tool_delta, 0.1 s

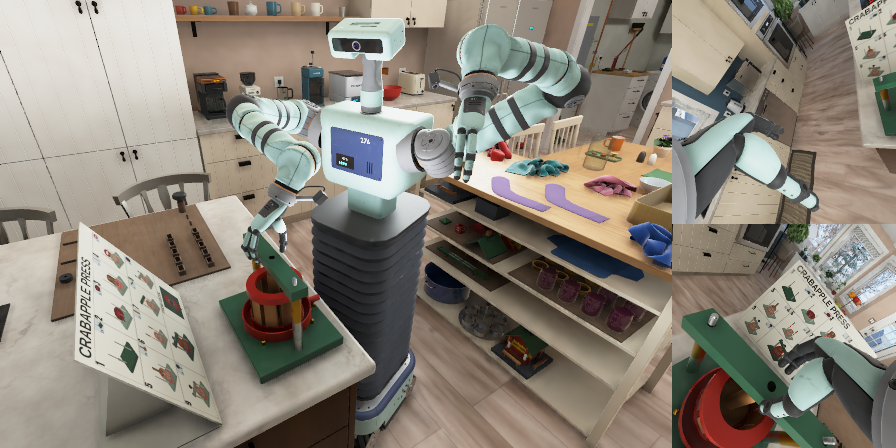R -140 433 641, 3 100 -1, -81 2 -59, 48, tips 12 7 104, 18 68 105, 3 67 106. L 219 221 609, 0 100 0, 24 0 97, 81, tips 13 10 103, 18 -89 104, 3 -90 105. Base. Camera 644, 0 49 87, 100 -1 0

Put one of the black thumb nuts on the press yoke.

R499506464500503501501t501501500i500502500m500503500 L500500500500500500500 B500500500
